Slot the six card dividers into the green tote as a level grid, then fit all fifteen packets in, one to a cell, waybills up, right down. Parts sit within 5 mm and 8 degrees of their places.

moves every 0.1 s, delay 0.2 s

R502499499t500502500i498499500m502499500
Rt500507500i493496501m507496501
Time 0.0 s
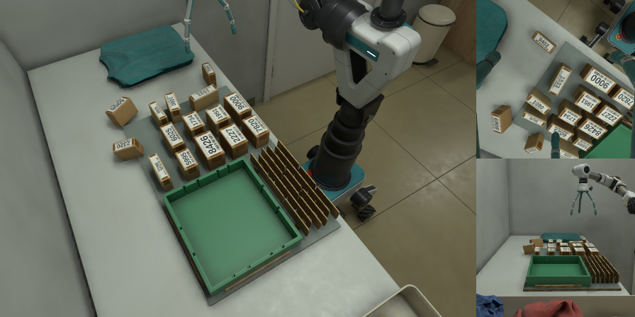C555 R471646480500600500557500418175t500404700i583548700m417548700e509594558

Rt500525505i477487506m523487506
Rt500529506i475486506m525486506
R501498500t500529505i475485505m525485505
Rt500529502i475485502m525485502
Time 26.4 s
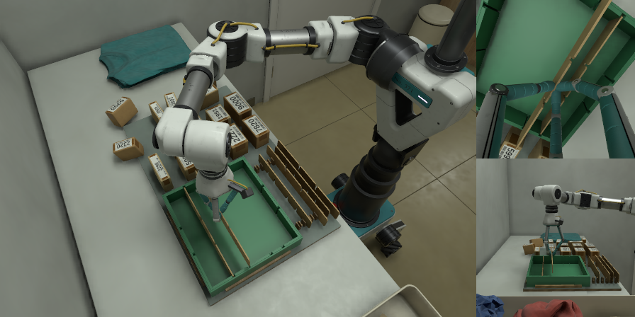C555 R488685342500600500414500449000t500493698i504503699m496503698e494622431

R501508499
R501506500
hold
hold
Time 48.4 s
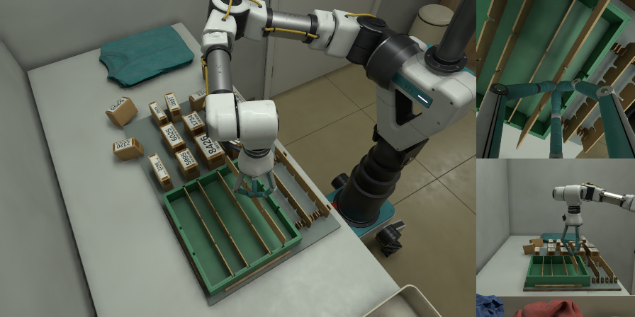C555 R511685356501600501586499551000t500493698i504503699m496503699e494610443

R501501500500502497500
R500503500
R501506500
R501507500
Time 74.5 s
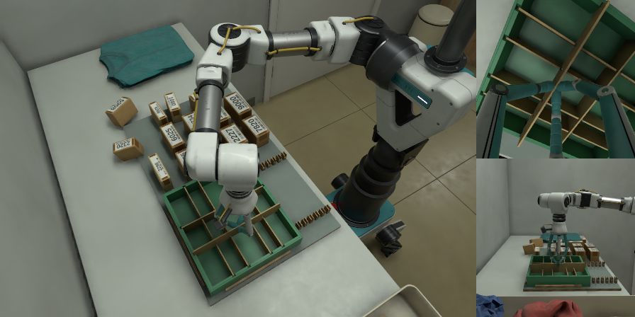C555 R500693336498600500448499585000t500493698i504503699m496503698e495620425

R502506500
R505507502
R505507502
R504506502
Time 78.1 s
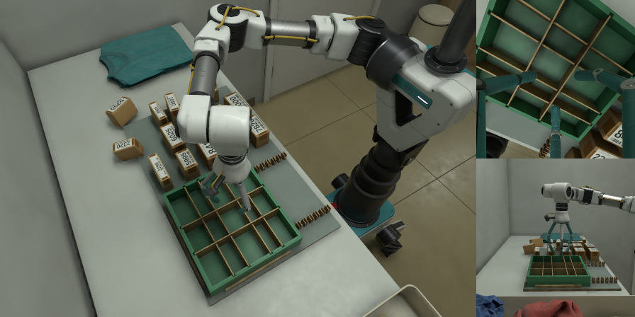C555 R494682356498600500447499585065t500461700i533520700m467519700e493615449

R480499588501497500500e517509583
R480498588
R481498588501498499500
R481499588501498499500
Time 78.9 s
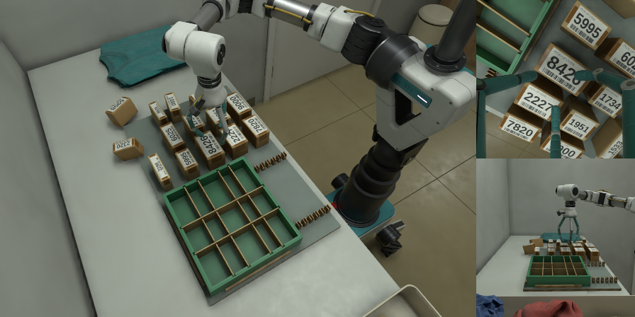C555 R481682409499600499443500582065t500461700i534520700m467519700e505621494

R480499588501498500500
R480501585501498500500
R482505581501498500500
R485510569
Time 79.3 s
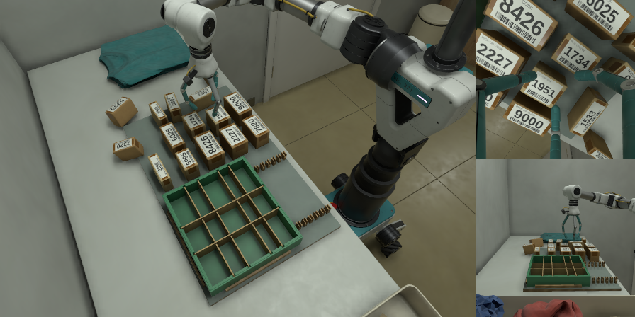C555 R473682438500600500441500581065t500461700i534520700m467519700e518625513

R489515553
R493514533500499500500
hold
R500503506
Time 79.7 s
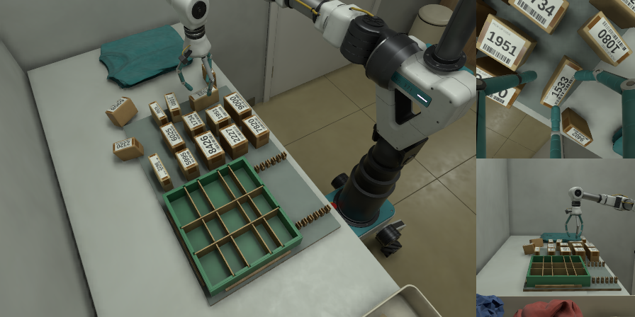C555 R467685461500600500440500580065t500461700i534520700m467519700e529629523

hold
hold
hold
R501509500
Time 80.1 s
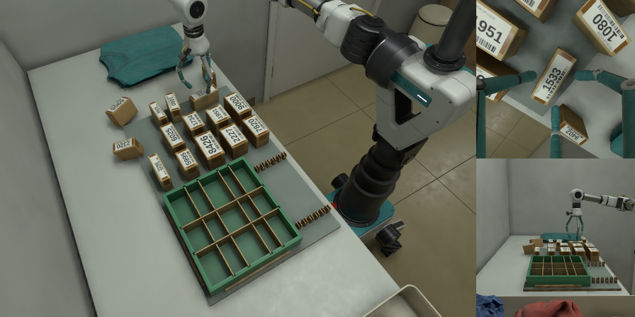C555 R466688465500600500439501579065t500461700i534520700m467519700e532629525

R501518500501501500500
R501522501
R501519500
R501511500
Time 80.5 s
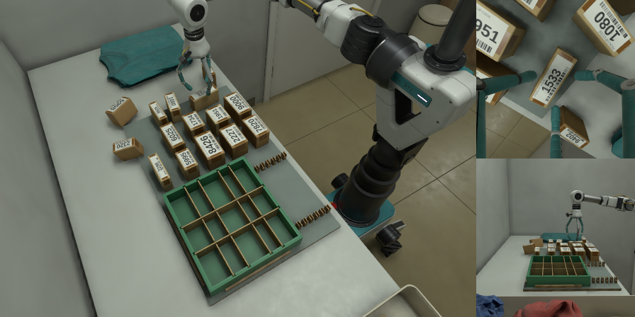C555 R466691466500600500439500580065t500461700i534520700m467519700e532629525

hold
hold
hold
hold
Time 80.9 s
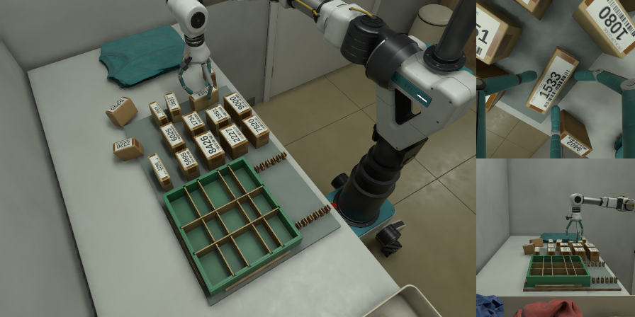C555 R466695466500600501440500580065t500461700i534520700m467519700e532630525

Rt500514500i492495500m508495500
hold
hold
Rt500511499i494496499m506496499
Rt500515498i491493499m509494499
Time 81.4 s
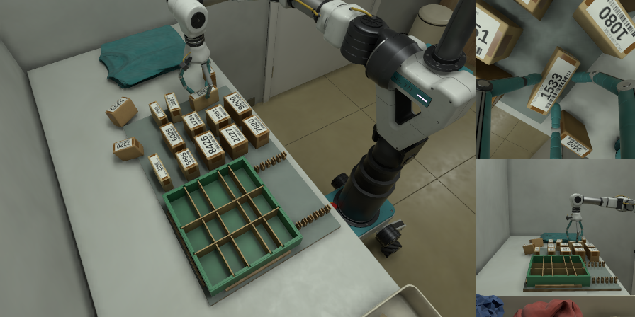C555 R466695466500600500440500580051t500470700i528517700m472517700e532630525

Rt500519497i489491498m511491498
Rt500521495i487487497m513487497
Rt500523493i486484495m514484495
Ri485481494m514481494
hold
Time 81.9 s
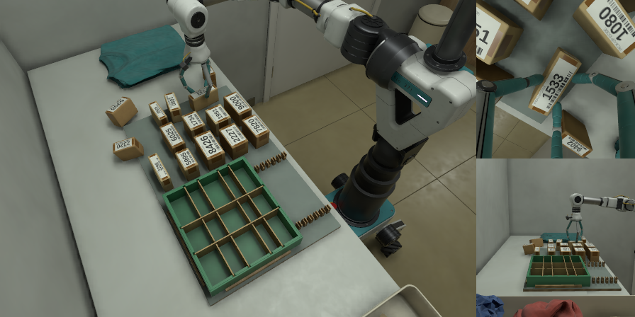C555 R466695466500600500440500580048t500473701i527518700m474518700e532630525

hold
hold
R502489499
R502478499
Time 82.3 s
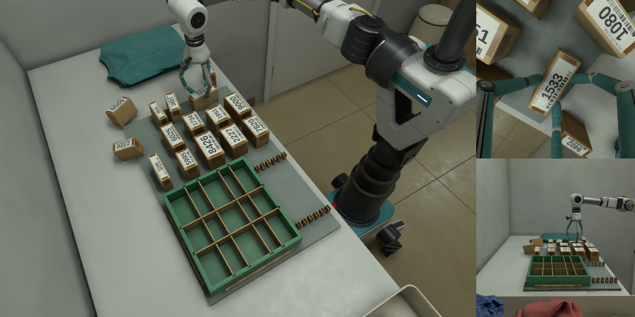C555 R466695466500600500440500580046t500473700i526517700m474517700e532630525

R501461499
R501451499
R501450499
R502459500
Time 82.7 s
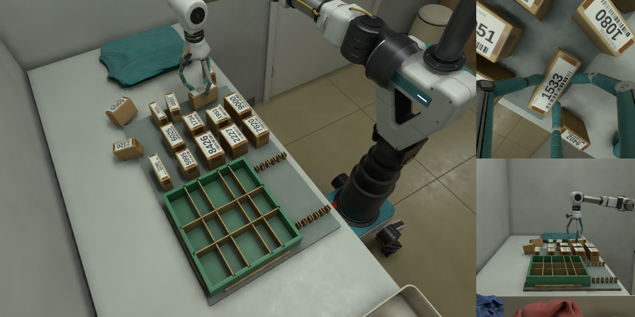C555 R466688466500600500440500580046t500473701i526517700m474517700e531629525

R502473500
R502485500
hold
hold
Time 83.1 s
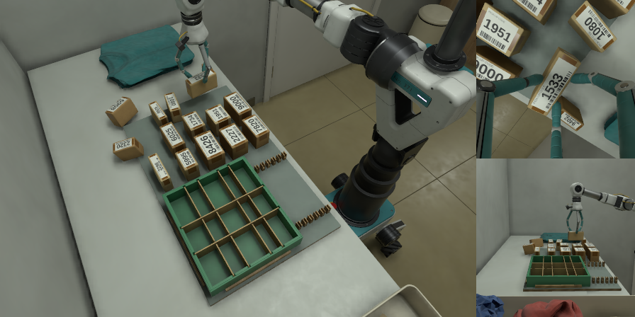C555 R466677466500600500440500580046t500473701i526517700m474517700e530628523

hold
hold
R502491491500503500500
R502485481500508500500
R503480462501517500500
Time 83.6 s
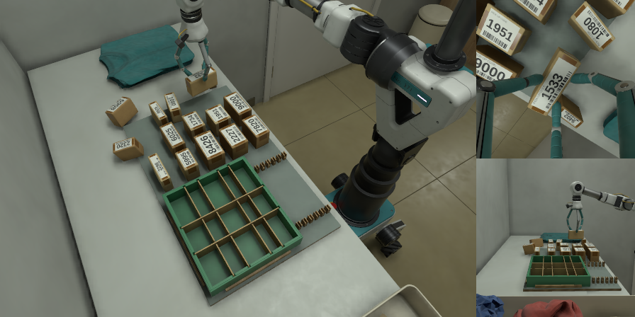C555 R466675466500600500440500580046t500473701i526517700m474517700e529628523

R504481445501525499500
R505486430501532499500
R505492420501536499500
R506496416501538499500e459491452
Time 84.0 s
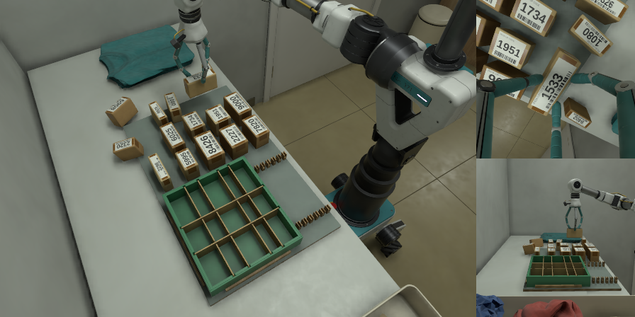C555 R467671457501600501452500588046t500473701i526517700m474517700e523626518

R506498414500539498500e460490447
R506499414500540498500
R506499414500540498500
R506499414500540498500
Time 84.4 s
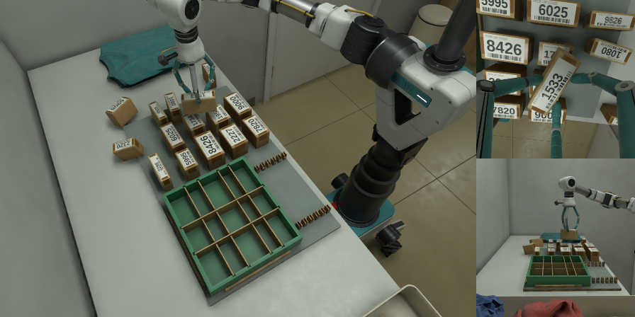C555 R468669431503600501491499600046t500473701i526517700m474517700e510623502

R506499414499540498500
R506498414499540499500
R507498415499540499500
R507498416499539499500e485492435
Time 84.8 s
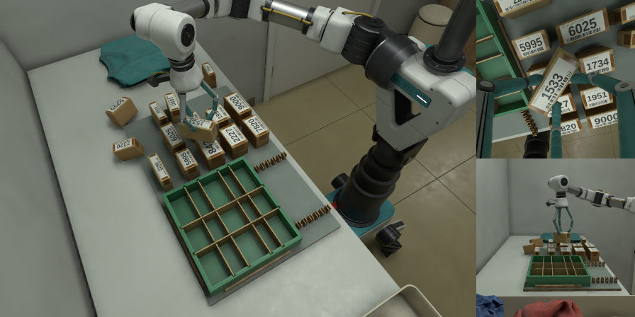C555 R470669403506600500534498594046t500473701i526517700m474517700e499620482

R506499419498538499500
R505500430498533499500
R505504444498526500500
R504514464499517500500
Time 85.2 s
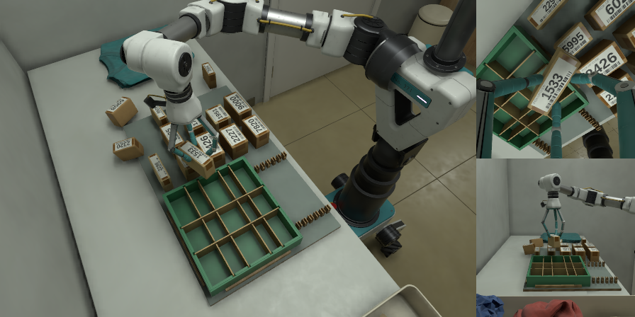C555 R472669376507600497570497571046t500473701i526517700m474516700e494618460

R503525481499509500500
R502529493499504500500
R501526498
R501516499
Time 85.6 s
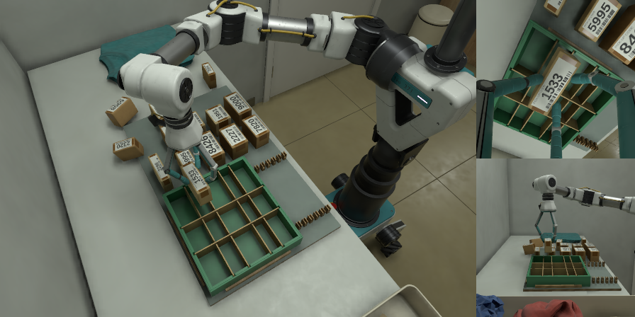C555 R473673361507600494585497552046t500473701i526517700m474516700e493619449

hold
hold
hold
hold
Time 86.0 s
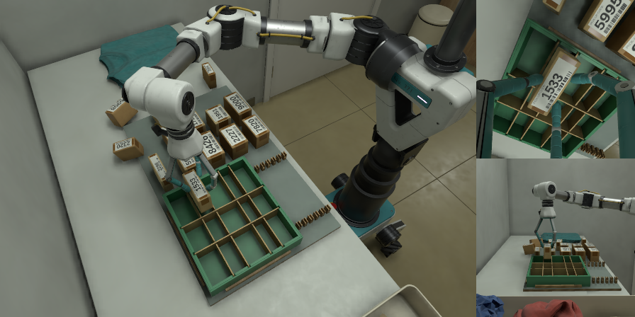C555 R473680360507600493586498551046t500473701i526517700m474516700e492622450

R502504500
R503509500
R502509502
R501507502
R500505502
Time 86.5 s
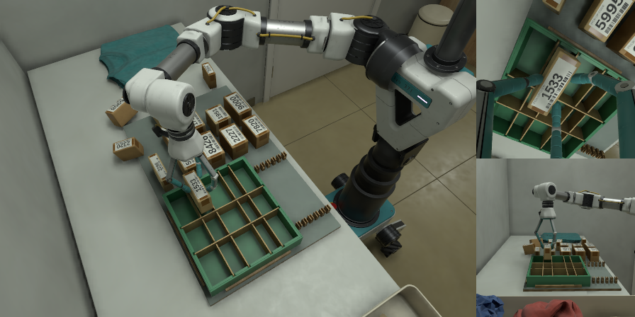C555 R473681361506600493586498552046t500473701i526517700m474516700e492623450

R501507500501500501500
R502511497503500502500
R504515495506500503500
R505519494506500504500
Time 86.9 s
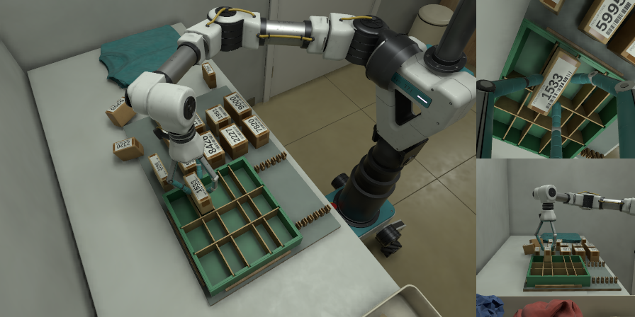C555 R473684361506600493586498551046t500473701i526517700m474516700e492624451

R504522495506500504500
R503519497
R503514498
R502508499
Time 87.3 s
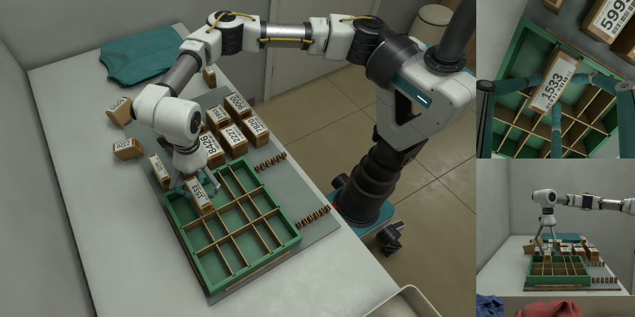C555 R473690360503600499586498551046t500473701i526517700m474516700e492625447

R502503500
hold
hold
Rt500502499i499498500m501498500
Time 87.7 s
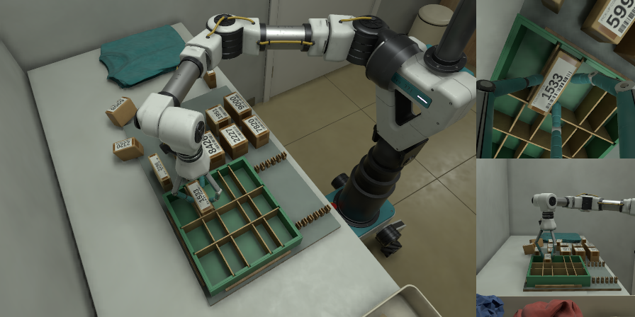C555 R474694360502600501586498551046t500473700i526517700m474516700e492627446

R501498500t500501500i500499500m500499500
R501496500t500501500i501500500m499500500
R501493499t500501500i501500500m499500500
R501480499t500500499i501500500m499500500
R501468501t500499500i502501500m498501500
R499465510t500494500i505502500m495502500
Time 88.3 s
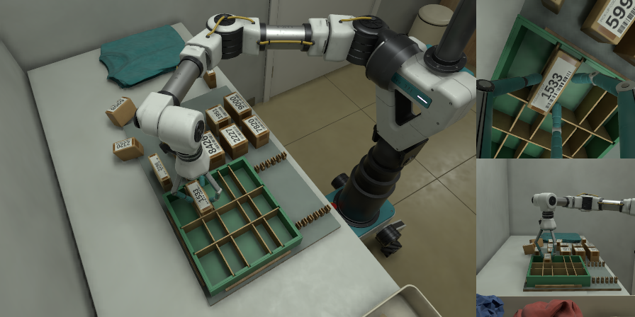C555 R473693360502600501586498551051t500470701i527518700m473518700e492626446

R495471522500501500500t500489499i509504499m490504499
R488483543500502500500t500491499i507502500m493502500
R482491562500503500500t500497499i502500500m498500500
R477496578500504500500i499498500e510501568
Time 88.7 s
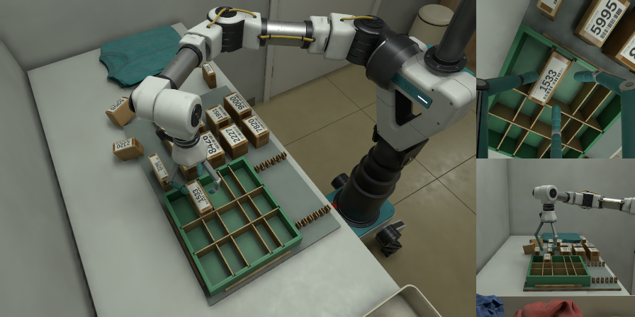C555 R472684364501600501586498551066t500461700i534521700m466521700e492622448

R475497586500504500500
R474498589500504501500t500501500
R473499590500504501500
R473499590501504501500
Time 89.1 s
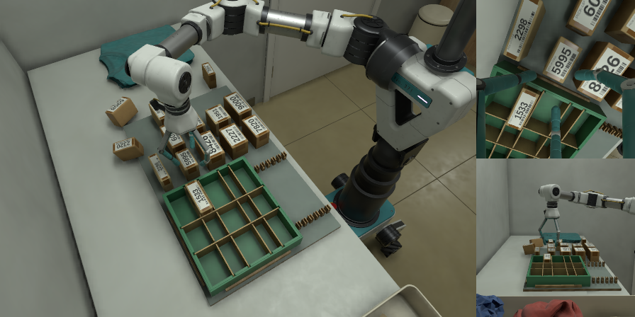C555 R464683388501600500588499547066t500460700i534520700m466520700e494622467

R473499591501504500500
R473499591501504500500
R473499590500504501500
R475501586500504501500
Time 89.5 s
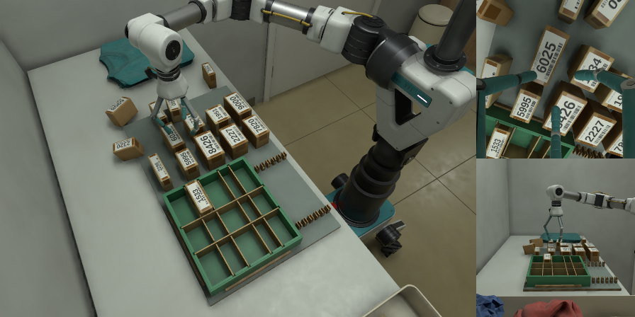C555 R455683417501600500590499544066t500461700i534519700m466520700e501624488

R477504579e523504534
R482509562501503501500e518501524
R488512544e512502516
R494509524
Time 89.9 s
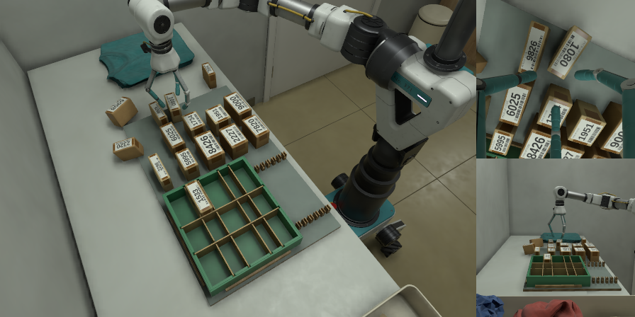C555 R446684444500600499592500540066t500461700i534519700m466520700e510626503

hold
R500501503
hold
hold
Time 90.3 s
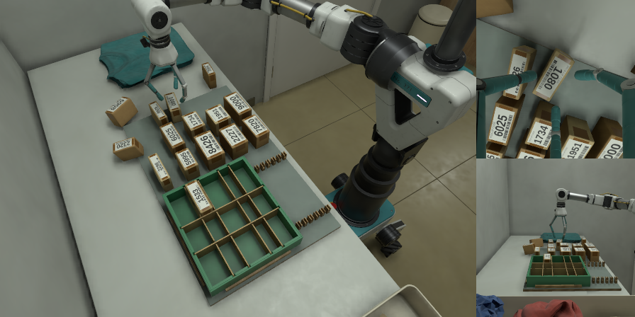C555 R443687452500600500592500539066t500461700i534519700m466520700e513626507

hold
R502509500
R502519501500501500500
R502523501
R502519501
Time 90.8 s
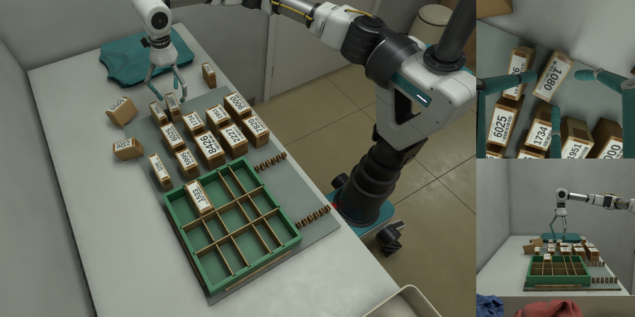C555 R443688453499600500592500539066t500461700i534519700m466520700e513626507

R501511500
hold
hold
hold
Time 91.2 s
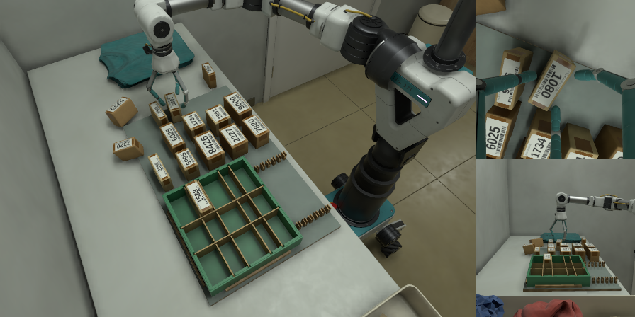C555 R443694453500600500593500538066t500461700i534519700m466520700e514628508

R502498499
hold
Rt500515500i491495500m509494500
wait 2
Rt500510499i494496499m506496499
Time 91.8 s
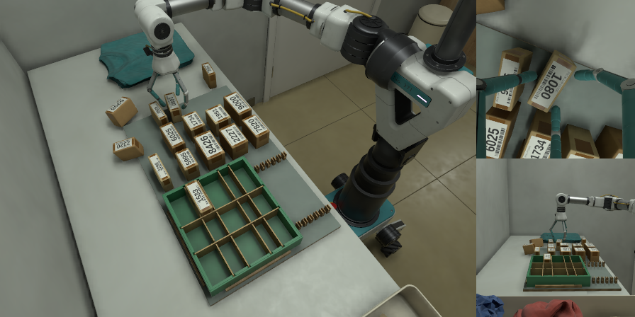C555 R443695453500600500593500538054t500469700i530517700m470517700e514628508

Rt500515497i492493498m509493497
Rt500519496i489491497m512491496
Rt500521495i487488496m514487495
Rt500523493i485485495m515484494
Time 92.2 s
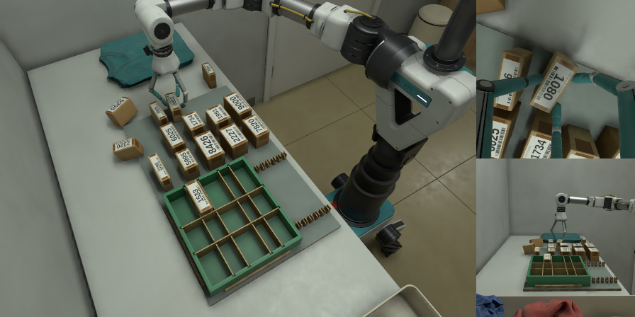C555 R443695453500600500593500538049t500472700i527518700m473518700e514628508

Rt500523493i484482495m515480494
hold
hold
R501489499
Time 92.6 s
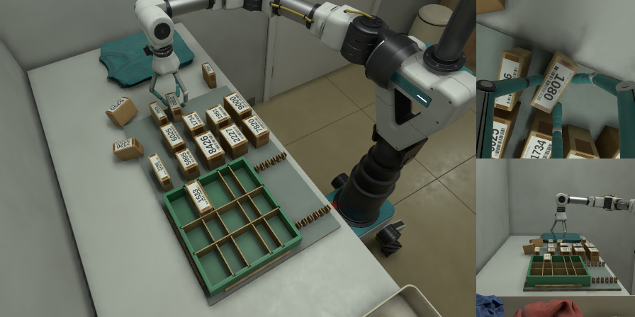C555 R443695453500600500593500538047t500473700i526517700m474518699e514628508

R501478499
R501461499
R502451500
R502451500
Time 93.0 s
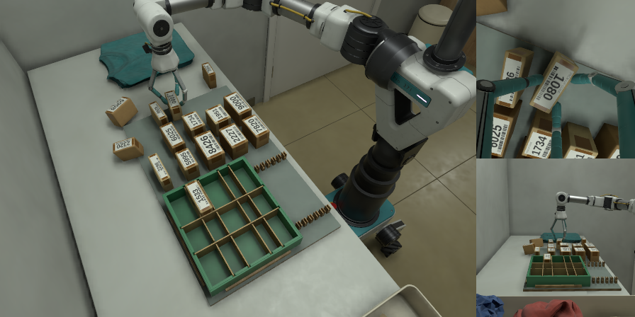C555 R443692453500600500593500538046t500473700i526517700m474517699e514628508

R502458500
R502473499
hold
hold
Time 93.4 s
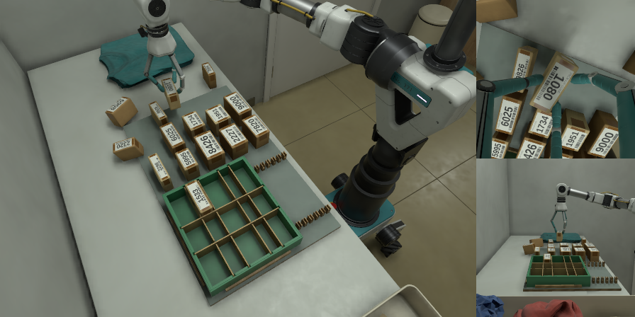C555 R443677453500600500593500538046t500473700i526517700m474517699e513625507

hold
hold
R504490492
R508483482500499500500
R516477463501499500500
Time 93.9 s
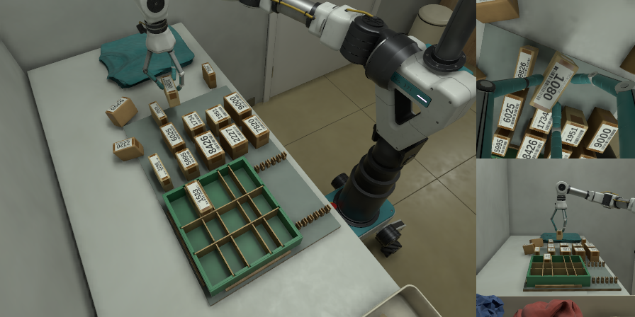C555 R443675453500600500593500538046t500473700i526517700m474517699e512624506

R523477445501498500500e486489479
R530483429502498500500
R533489420502497501500
R535495415
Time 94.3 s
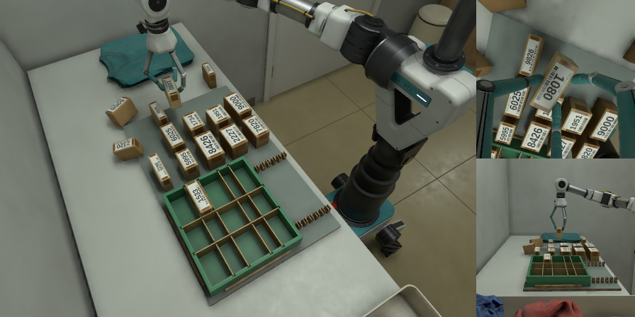C555 R447670444500600501592500539046t500473700i526517700m474517699e510622502

R536498413501497501500
R537499413501497500500
R537499413502497500500e478493444
R536499414e480491439
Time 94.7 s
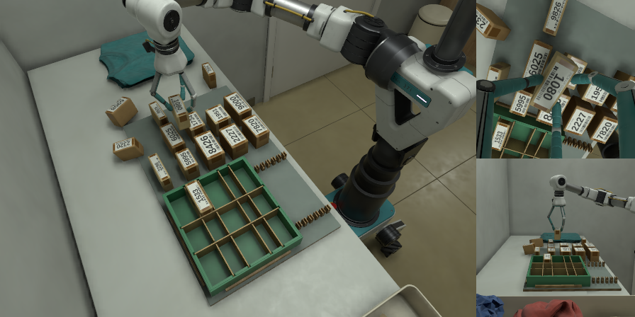C555 R457668418498600503591500541046t500473700i525517700m474517699e503619489

R536498414501498501500
R536498414501497501500e487488432
R536498414501497501500e492482429
R536498413501497501500e496484424
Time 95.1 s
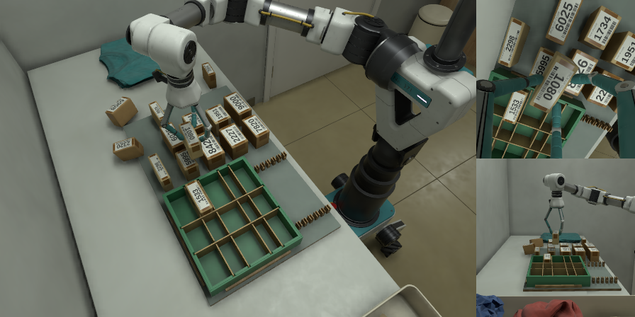C555 R468668391498600505590499544046t500473700i525517700m474517699e496616469

R536499413501497501500e501486422
R536499414501497501500
R536499414501497501500
R536499414501498501500
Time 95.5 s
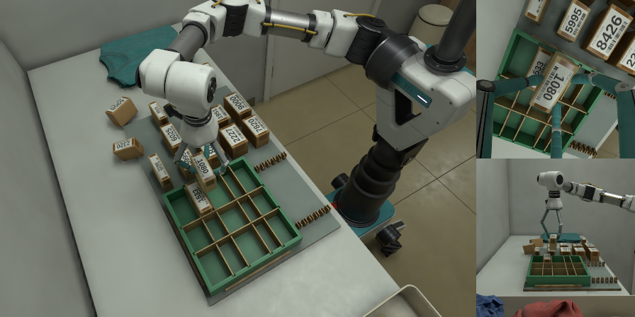C555 R480668363497600507588499547046t500473700i525517700m474517699e494610445

R536499416501498501500
R532502426501498501500
R527506439
R518517460
